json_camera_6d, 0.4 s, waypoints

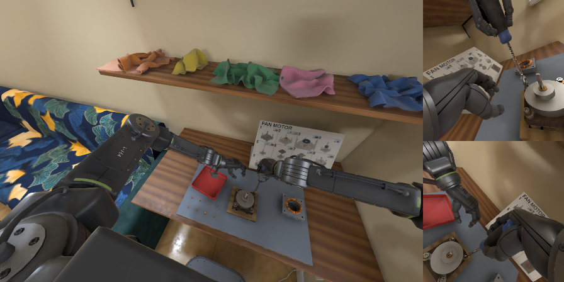R 201 138 568, -8 70 71, 3 -71 71, 20, tips 12 19 104, 20 52 105, 5 53 106, -9 36 47, -18 35 43. L 135 168 692, 39 76 53, -91 41 9, 26, tips 12 -20 104, 20 -59 106, 5 -58 105, -8 -34 55, -18 -33 50. Base. Camera 753, 0 -70 -71
{"right": {"position": [0.201, 0.138, 0.568], "rotation": [-0.996, -0.078, -0.037, 0.029, -0.708, 0.706], "gripper": 0.020, "thumb": [0.012, 0.019, 0.104], "index": [0.020, 0.052, 0.105], "middle": [0.005, 0.053, 0.106], "ring": [-0.009, 0.036, 0.047], "little": [-0.018, 0.035, 0.043]}, "left": {"position": [0.135, 0.168, 0.692], "rotation": [0.150, 0.511, -0.846, -0.908, 0.409, 0.086], "gripper": 0.026, "thumb": [0.012, -0.020, 0.104], "index": [0.020, -0.059, 0.106], "middle": [0.005, -0.058, 0.105], "ring": [-0.008, -0.034, 0.055], "little": [-0.018, -0.033, 0.050]}, "base": [0.000, 0.000, 0.000]}

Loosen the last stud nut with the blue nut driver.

{"right": {"position": [0.202, 0.137, 0.569], "rotation": [-0.994, -0.110, 0.000, 0.079, -0.709, 0.701], "gripper": 0.005, "thumb": [0.013, 0.032, 0.102], "index": [0.019, 0.049, 0.104], "middle": [0.005, 0.045, 0.102], "ring": [-0.008, 0.034, 0.048], "little": [-0.018, 0.034, 0.044]}, "left": {"position": [0.135, 0.168, 0.692], "rotation": [0.150, 0.511, -0.846, -0.908, 0.410, 0.087], "gripper": 0.026, "thumb": [0.012, -0.020, 0.104], "index": [0.020, -0.059, 0.105], "middle": [0.005, -0.059, 0.105], "ring": [-0.009, -0.034, 0.055], "little": [-0.018, -0.033, 0.049]}, "base": [0.000, 0.000, 0.000]}
